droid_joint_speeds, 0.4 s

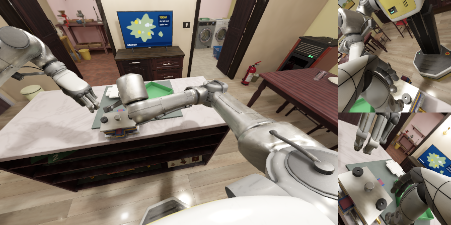R joints 69 32 -64 130 34 -103 83, 558 27 185, 14 -1 -99, 96 24 14, 46, tips 14 20 134, 26 82 135, 6 82 135, -11 43 72. L joints 67 54 -37 99 118 -102 -65, 584 195 229, 8 2 -100, 64 76 7, 45, tips 14 -20 134, 26 -81 135, 6 -81 135, -11 -44 72. Torso joints 722. Base. Head -19 46. Camera 133 -24 562, 66 -22 -72, -32 -95 0

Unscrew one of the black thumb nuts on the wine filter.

[0.00, 0.00, 0.00, 0.00, 0.00, 0.00, 0.00, 0.55, 0.000, 0.000, 0.000, 0.000, 0.000, 0.000, 0.000, 0.000, 0.000, 0.000, 0.000, 0.000, 0.24, -0.05, -0.46, -0.07, 0.11, -0.05, -0.66, 0.57, 0.000, 0.000, 0.000, 0.000, 0.000, 0.000, 0.000, 0.000, 0.000, 0.000, 0.000, 0.000, 0.001, 0.000, 0.000, 0.000, 0.00, 0.00]
